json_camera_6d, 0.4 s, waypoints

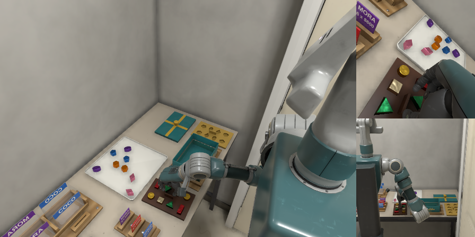R -37 286 877, -4 78 63, -90 -29 31, 20, tips 15 23 124, 15 71 126, 6 44 74, -10 40 66, -21 39 60. Base. Camera 1628, 4 -78 -63
{"arm": {"position": [-0.037, 0.286, 0.877], "rotation": [-0.425, 0.554, -0.716, -0.904, -0.294, 0.310], "gripper": 0.020, "thumb": [0.015, 0.023, 0.124], "index": [0.015, 0.071, 0.126], "middle": [0.006, 0.044, 0.074], "ring": [-0.010, 0.040, 0.066], "little": [-0.021, 0.039, 0.060]}, "base": [0.000, 0.000, 0.000]}

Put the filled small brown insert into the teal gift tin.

{"arm": {"position": [-0.035, 0.287, 0.877], "rotation": [-0.428, 0.555, -0.713, -0.903, -0.296, 0.311], "gripper": 0.020, "thumb": [0.015, 0.023, 0.124], "index": [0.015, 0.071, 0.126], "middle": [0.006, 0.044, 0.073], "ring": [-0.010, 0.040, 0.066], "little": [-0.021, 0.040, 0.059]}, "base": [0.000, 0.000, 0.000]}
